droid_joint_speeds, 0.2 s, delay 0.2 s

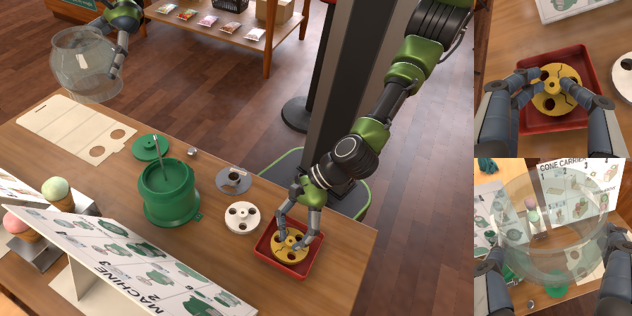R joints 15 7 99 57 -75 51, 671 -251 1107, 82 4 -57, 5 -100 0, 126, tips 0 -77 144, 12 77 145, -12 74 146. L joints 9 -5 69 51 -41 29, 538 255 819, 70 25 -67, 7 -96 -28, 23, tips 0 18 145, 12 -25 147, -12 -18 148. Torso joints 806. Base. Camera 873 438 1502, -45 -49 -75, -74 67 0

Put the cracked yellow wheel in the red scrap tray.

[0.00, 0.00, 0.00, 0.00, 0.00, 0.00, 0.04, 0.000, 0.000, 0.000, 0.000, 0.000, 0.000, 0.000, 0.000, 0.000, -0.02, 0.00, 0.00, -0.01, 0.01, 0.02, 0.94, 0.000, 0.000, 0.000, 0.000, 0.000, 0.000, 0.000, 0.000, 0.000, 0.000, 0.000, 0.000, 0.00]
